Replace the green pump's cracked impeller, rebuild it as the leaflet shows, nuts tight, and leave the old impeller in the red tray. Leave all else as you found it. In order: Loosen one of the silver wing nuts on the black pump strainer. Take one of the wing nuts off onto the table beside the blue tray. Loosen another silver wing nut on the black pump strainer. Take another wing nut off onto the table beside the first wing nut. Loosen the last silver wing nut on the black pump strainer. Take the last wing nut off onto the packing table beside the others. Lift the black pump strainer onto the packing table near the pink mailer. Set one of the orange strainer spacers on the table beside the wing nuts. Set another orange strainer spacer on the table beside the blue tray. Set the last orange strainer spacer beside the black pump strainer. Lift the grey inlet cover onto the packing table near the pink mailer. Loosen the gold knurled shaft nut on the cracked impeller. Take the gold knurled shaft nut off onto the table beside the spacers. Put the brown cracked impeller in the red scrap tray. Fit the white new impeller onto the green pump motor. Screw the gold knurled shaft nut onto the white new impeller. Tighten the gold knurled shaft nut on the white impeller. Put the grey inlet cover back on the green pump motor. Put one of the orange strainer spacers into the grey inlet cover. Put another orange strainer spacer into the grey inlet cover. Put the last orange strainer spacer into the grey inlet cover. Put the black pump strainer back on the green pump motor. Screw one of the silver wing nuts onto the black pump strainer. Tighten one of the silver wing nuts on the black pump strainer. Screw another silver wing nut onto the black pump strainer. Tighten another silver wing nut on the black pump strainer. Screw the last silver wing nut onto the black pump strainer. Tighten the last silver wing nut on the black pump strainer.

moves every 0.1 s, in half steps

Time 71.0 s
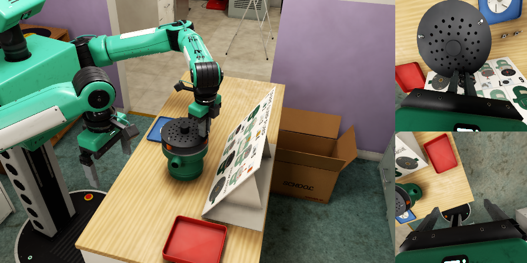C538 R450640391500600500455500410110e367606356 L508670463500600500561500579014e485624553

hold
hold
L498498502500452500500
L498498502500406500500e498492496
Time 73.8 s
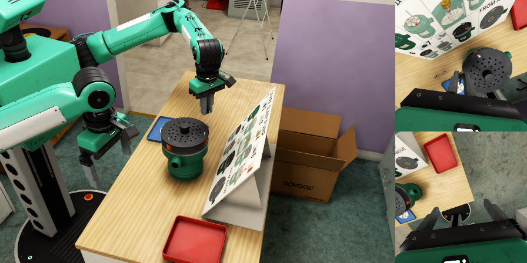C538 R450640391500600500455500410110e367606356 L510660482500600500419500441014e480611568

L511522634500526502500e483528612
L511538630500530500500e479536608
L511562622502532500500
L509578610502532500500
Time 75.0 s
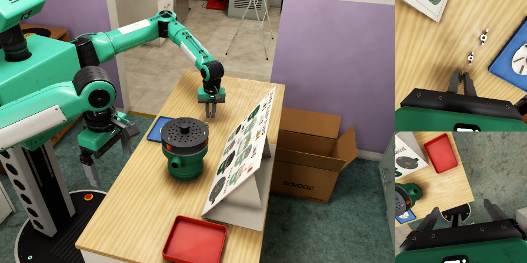C538 R450640392500600500455500411110e367606356 L516711541499600499400499494014e465638617

L500544510e504510496
L498526504e504506496
hold
L496504500
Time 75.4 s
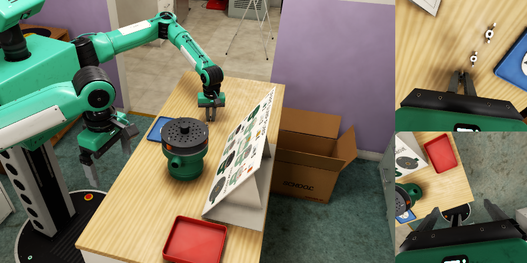C538 R450640391500600500455500410110e367606356 L516715542500600499400500494014e465639617

hold
hold
L498498500500500500500
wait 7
L498498500500500500526
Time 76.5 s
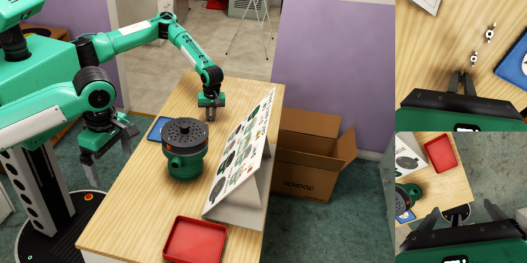C538 R450640391500600500455500411110e367606356 L516715542500600499400500494014e465639617

hold
hold
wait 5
L498496498
hold
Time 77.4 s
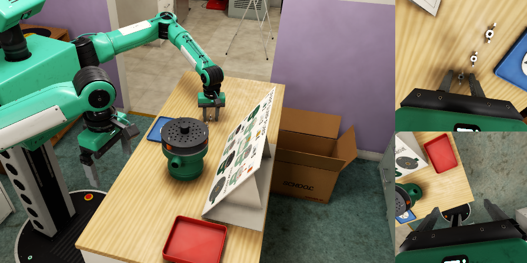C538 R450640391500600500455500411110e367606356 L516715542500600499400500494040e465639617

hold
L496496498
L496480498
L496458496
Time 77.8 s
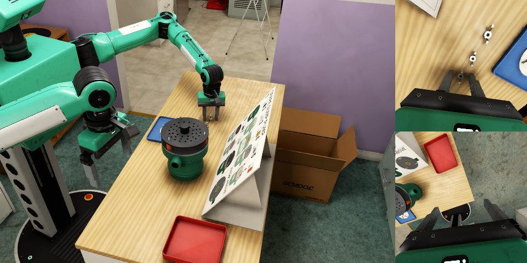C538 R450640391500600500455500411110e367606356 L516713542500600499400500494040e465639617

L492428482500494500500
L486406466500488500510
L480396442502480500500e520462470
L474396426502470500500e528454456
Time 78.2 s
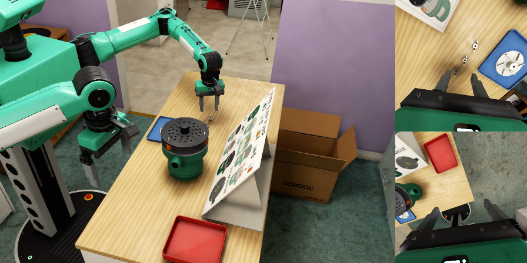C538 R450640392500600500455500411110e367606356 L513694533500600500401500483050e466634615

L472398416500460500500e532454446
L472398414500454500500e532452440
L472400414500452500500e530448434
L470404410500450500500e528444428
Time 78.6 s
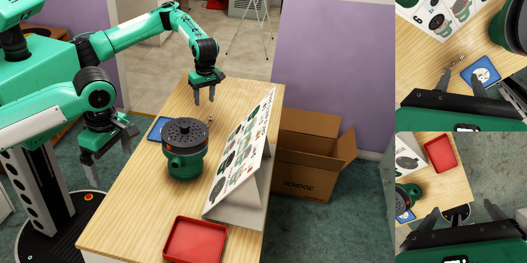C538 R450640391500600500455500411110e367606356 L507674515500600500412500452050e472624603

L465418404500450500500e528446418
L463428392500450500500e528448408
L461448386500450500500e525452400
L459462380498454500500e521458394
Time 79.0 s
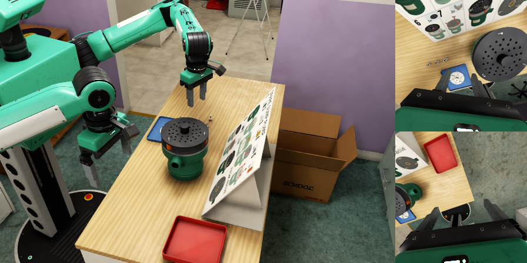C538 R450640391500600500455500411110e367606356 L500660493500600500435500424050e477612585

L459474382498460500500e517466392
L461480388500466500500e511470394
L468488408500474498500e506478412
L474496432498484498500e504488434
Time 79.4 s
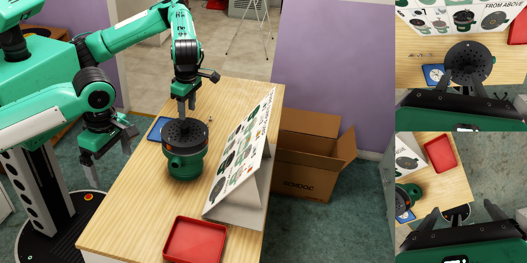C538 R450640391500600500455500411110e367606356 L492657471500600501454501411050e479605564

L484508462498492500500
L492516484
L498516496
hold
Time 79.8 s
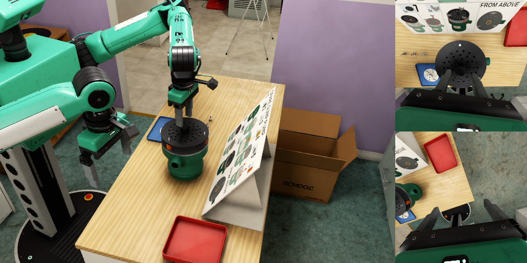C538 R450640391500600500455500410110e367606356 L491660467500600500455500410050e479606559

hold
hold
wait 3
L500498504
hold
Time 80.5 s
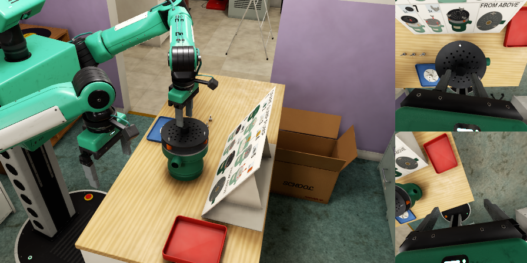C538 R450640391500600500455500411110e367606356 L491660468500600500455500411050e479606560

hold
hold
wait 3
L496516502
L496532502
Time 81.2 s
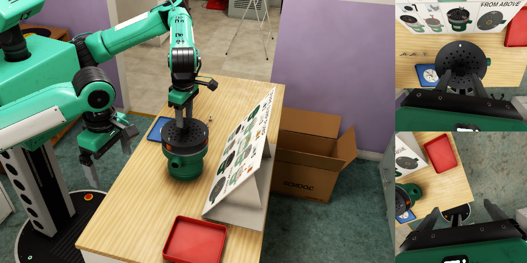C538 R450640391500600500455500411110e367606356 L491662468500600500455500411050e480606560

L498544504
L498546502498500498500
L496538502e506514498
L498524502500500500500e502506496
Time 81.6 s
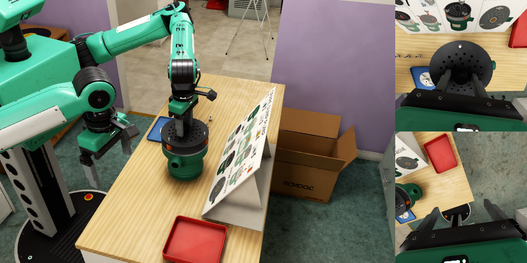C538 R450640391500600500455500410110e367606356 L491671468500600499455500410050e481610560

L498510502
hold
L498502502500500500460
L498502502500500500460
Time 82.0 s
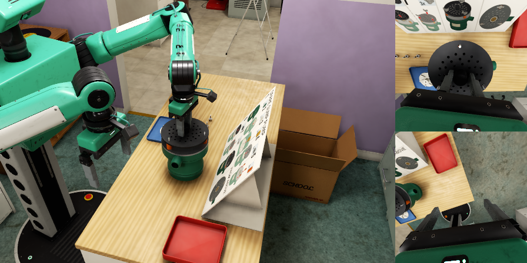C538 R450640391500600500455500411110e367606356 L491671468500600499455499410030e481610560

L498502502500500500463
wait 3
L498492502
L498482502
L498474502
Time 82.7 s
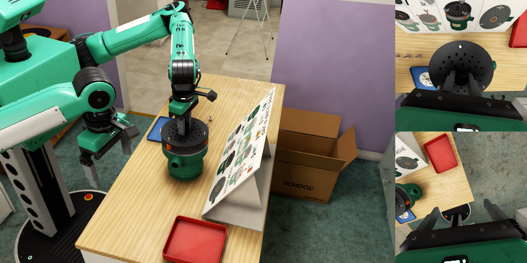C538 R450640391500600500455500411110e367606356 L491670468500600499455499410029e481610560

L498470502
L498470502
L498470502
L502466508
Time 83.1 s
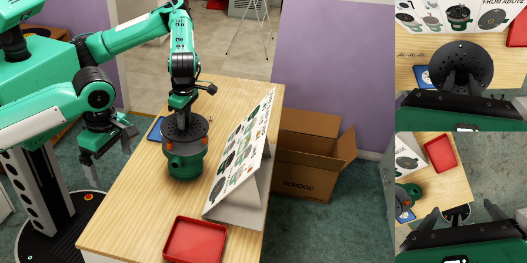C538 R450640391500600500455500411110e367606356 L491664468500600499455499411029e480608561

L506460516
L516468538
L528484562e494500548
L542500588e494512570
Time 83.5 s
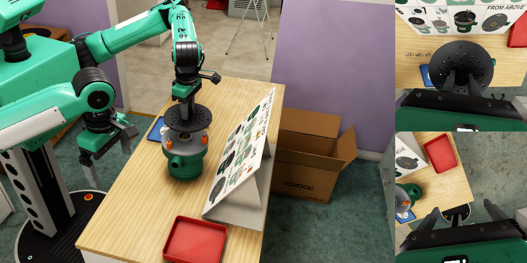C538 R450640391500600500455500411110e367606356 L495659475500600499455499411029e479607567

L553508608e490522584
L557514620e488530588
L559514622e484532586
L559518620e480532582
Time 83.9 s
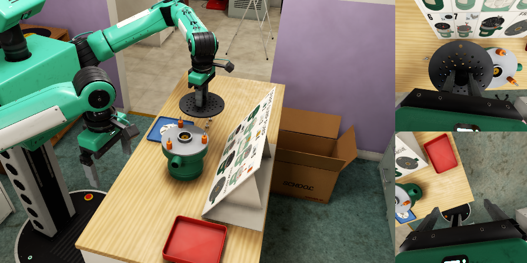C538 R450640391500600500455500411110e367606356 L507662498500600499455499411029e476612586

L557526618e478532574
L557536616
L555546612
L553558610
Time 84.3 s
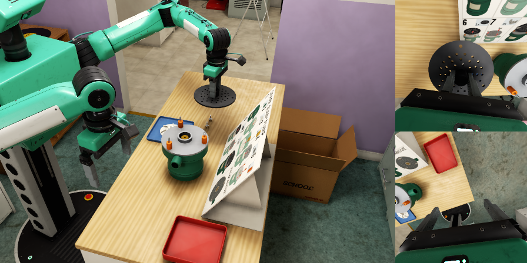C538 R450640391500600500455500411110e367606356 L519670522500600499455499411029e471620602

L551562604e482536544
L551564604e482532538
L551564602e484530532
L551566604
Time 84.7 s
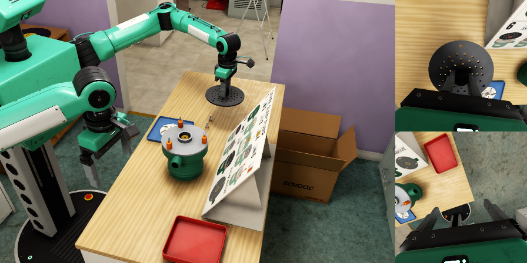C538 R450640391500600500455500411110e367606356 L531684544500600499455499411029e467628612

L551566602
L551566604
L549566602
L546566594e504522500
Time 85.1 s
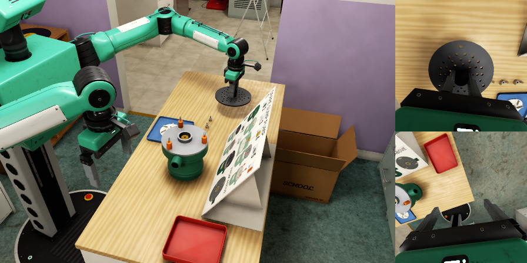C538 R450640392500600500455500411110e367606356 L542698566500600499455499411029e464635617

L540564580502500498500e510518492
L526558554e514516488
L512552528
L504536508
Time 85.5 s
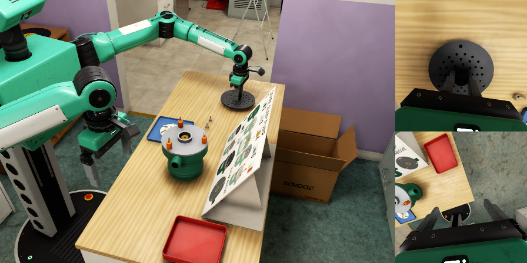C538 R450640392500600500455500410110e367606356 L549712578500600500455500411029e465638617

L500522502
L498508498500500500500
hold
hold
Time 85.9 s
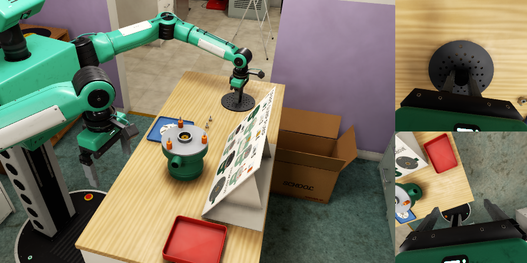C538 R450640391500600500455500411110e367606356 L549714579500600499455499411029e466639616

L498498500500500500500
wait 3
L498496500
hold
hold
L496496498
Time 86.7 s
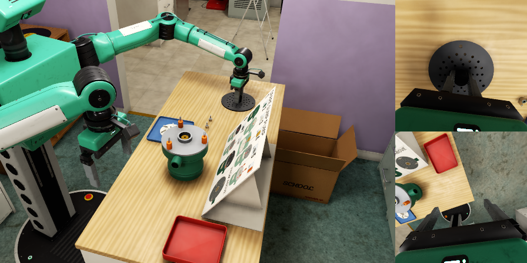C538 R450640392500600500455500411110e367606356 L549714579500600499455500411029e465639616

L496496498500500500521
hold
hold
hold
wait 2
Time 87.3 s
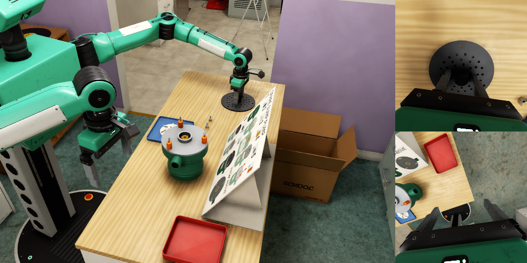C538 R450640392500600500455500411110e367606356 L549714579500600499455499411050e465639616

hold
hold
L496498498
L496496496
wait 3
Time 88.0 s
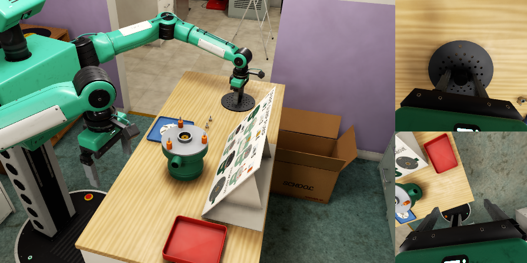C538 R450640392500600500455500411110e367606356 L549714579500600499455499411050e465639616

L496480498
L494458496
L488434484
L478422470
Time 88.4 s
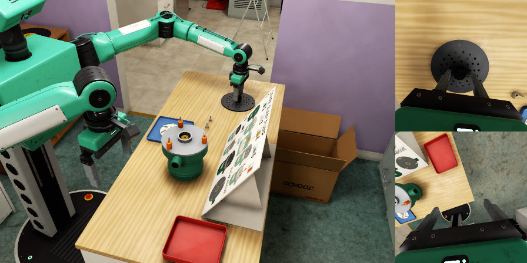C538 R450640392500600500455500411110e367606356 L548707577500600499455499411050e464638617

L462426444
L448436422500500500486e498474498
L438444406
L431444398
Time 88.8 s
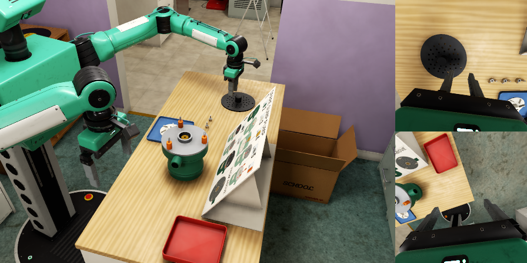C538 R450640392500600500455500411110e367606356 L539693563501600499455500411036e463633618

L429446394
L429448394
L431448396e522470466
L429446394e524464460
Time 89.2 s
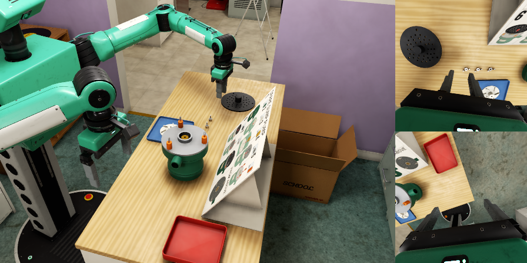C538 R450640392500600500455500411110e367606356 L524683542501600499455500411036e465629614

L429446394e526464454
L429448396e528466448
L431448396e530462438
L431450394e530460432
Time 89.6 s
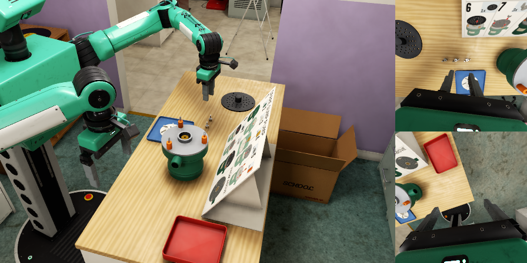C538 R450640391500600500455500411110e367606356 L510672520501600500455500411036e470621604

L429456394e528460428
L427462394e528464422
L429470394e526464416
L433476400
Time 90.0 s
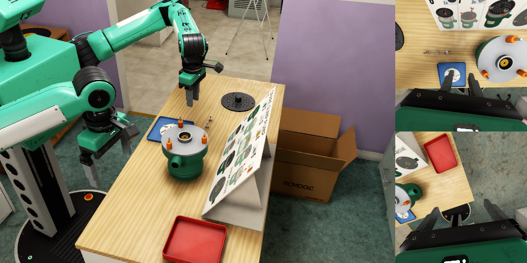C538 R450640391500600500455500411110e367606356 L496664498500600500455500411036e475613589

L446486418
L458496440
L474508466
L486516484
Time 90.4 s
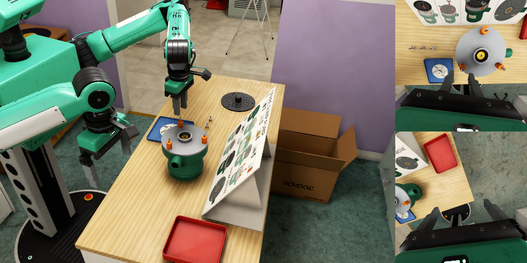C538 R450640391500600500455500411110e367606356 L487663485500600500455500411036e478610577

L496514496
L498506502
hold
hold
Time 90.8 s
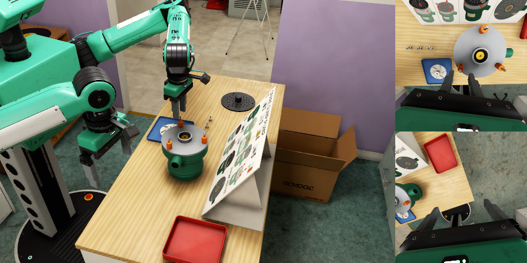C538 R450640391500600500455500411110e367606356 L486665484500600499455499411036e479610577

hold
hold
hold
L500500502
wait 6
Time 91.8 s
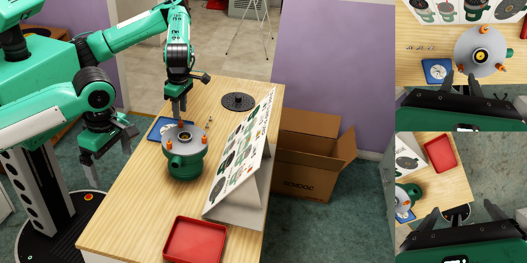C538 R450640391500600500455500411110e367606356 L486665484500600499455499411036e479611577

L500516502
L500534502502498500500e504508494
L500548502
L498548502
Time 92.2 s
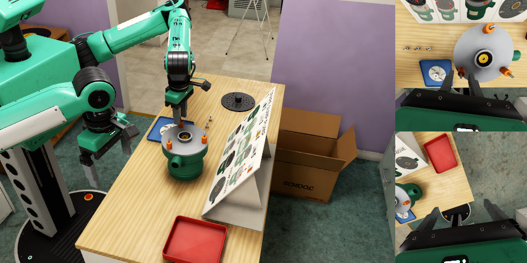C538 R450640391500600500455500411110e367606356 L487673484500600500456500410036e479612576

L498538502
L498526502
L498512502
hold
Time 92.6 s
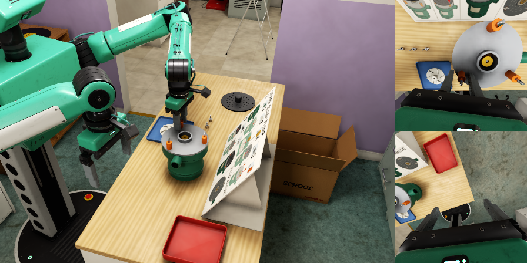C538 R450640391500600500455500410110e367606356 L487678484500600500456500410036e480615576

L498498500
L498498500500500500464
hold
hold
hold
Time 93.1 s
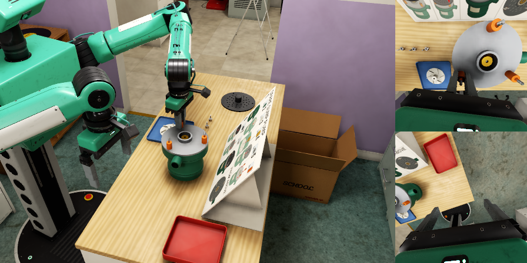C538 R450640391500600500455500411110e367606356 L487678484500600500456500410017e480615576

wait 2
L498482500
L498464500
L498452502
L498452502e494480498
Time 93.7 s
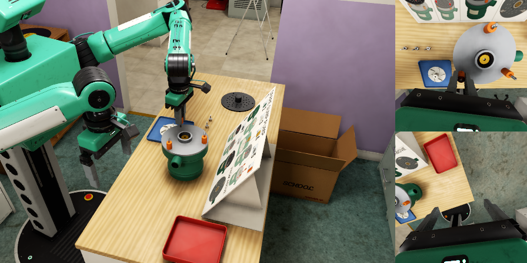C538 R450640391500600500455500411110e367606356 L487672484500600500456500410017e479613576

L498452500e492476498
L498452502
L502452508
L510458516
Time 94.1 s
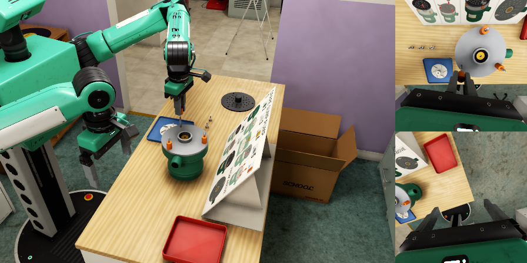C538 R450640391500600500455500411110e367606356 L487663485500600500456500410017e478609577

L522474532
L534494550
L550512572e492526556
L562528588e488530564
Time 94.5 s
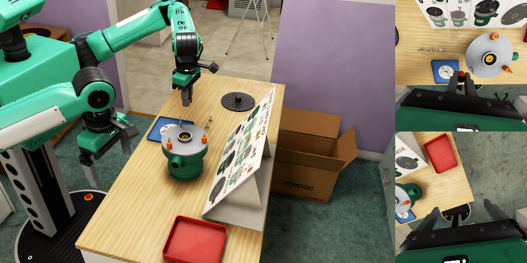C538 R450640391500600500455500410110e367606356 L494661494500600500456500410017e476611585

L566542592e486536566
L562558590e488544558
L558570582e488544552
L554582576
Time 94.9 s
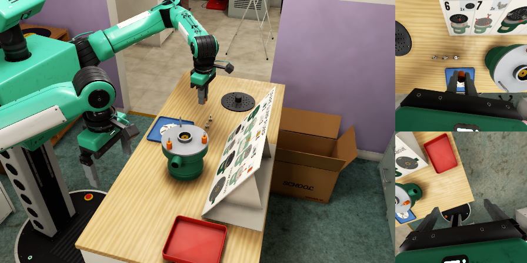C538 R450640391500600500455500411110e367606356 L508672512500600500456500410017e473619598

L552586572
L550590572
L550590570
L548590570e492538524
